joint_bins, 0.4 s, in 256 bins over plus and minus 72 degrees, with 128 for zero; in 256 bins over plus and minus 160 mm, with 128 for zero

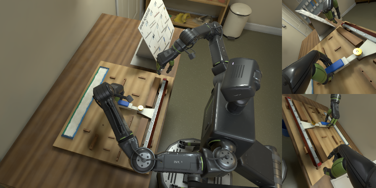R joints 126 69 -88 128 -75 77 -149, 359 -199 84, 0 1 -100, 84 54 0, 18, tips 15 24 124, 16 70 125, 6 43 74, -10 40 66, -21 39 60. L joints 96 21 -67 65 111 -87 -42, 533 36 64, 1 -1 -100, 1 100 -1, 21, tips 15 -28 124, 23 -63 125, 7 -64 124, -10 -43 56, -22 -41 51. Torso joints 197. Base. Camera 289 621 945, 13 -59 -79, -96 -27 4

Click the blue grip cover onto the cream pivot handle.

128 128 128 128 128 128 128 156 128 107 129 131 148 130 126 149 162 128 128 128 128 128 128 128 128 128 128 128 128 128 15 128 128 128 128 128 128 128 128 128 128 128 128 128 128 128 128 128 128 128
